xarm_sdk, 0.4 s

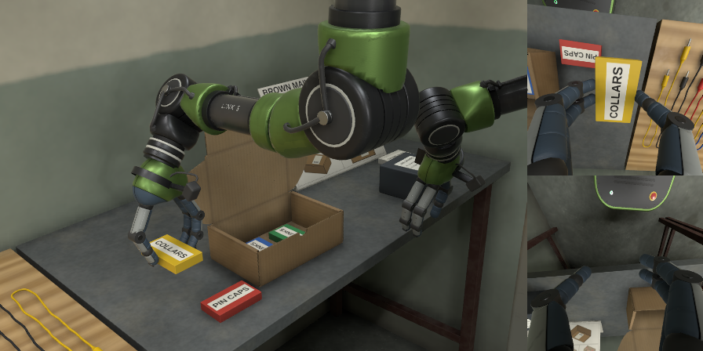R 250 -127 95, 19 5 -98, -16 99 2, 68, tips 0 -43 146, 12 42 147, -12 42 146. L 404 322 137, -5 0 -100, -14 99 1, 50, tips 0 34 146, 12 -33 147, -12 -33 147. Base. Camera -328 653 575, 75 -54 -38, -60 -80 -5
right.set_servo_cartesian([249.7, -127.5, 94.5, 178.9, 11.3, -171.2])
right.set_gripper_position(457)
right.move_thumb(0.0, -43.1, 145.8)
right.move_index(11.5, 41.8, 146.7)
right.move_middle(-11.5, 41.9, 146.4)
left.set_servo_cartesian([404.1, 321.9, 137.3, 179.7, -3.0, -172.2])
left.set_gripper_position(339)
left.move_thumb(0.0, 34.5, 145.5)
left.move_index(11.5, -33.0, 146.8)
left.move_middle(-11.5, -32.8, 146.5)
base.move(0.0, 0.0, 0.0)

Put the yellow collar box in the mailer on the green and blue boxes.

right.set_servo_cartesian([250.6, -128.1, 94.2, 178.9, 11.3, -171.3])
right.set_gripper_position(458)
right.move_thumb(0.0, -43.7, 145.7)
right.move_index(11.5, 42.5, 146.7)
right.move_middle(-11.5, 41.5, 146.3)
left.set_servo_cartesian([440.2, 201.9, 127.5, 180.0, -2.7, -173.7])
left.set_gripper_position(241)
left.move_thumb(0.0, 26.5, 143.5)
left.move_index(11.5, -25.7, 145.8)
left.move_middle(-11.5, -26.1, 145.6)
base.move(0.1, 0.0, 0.0)
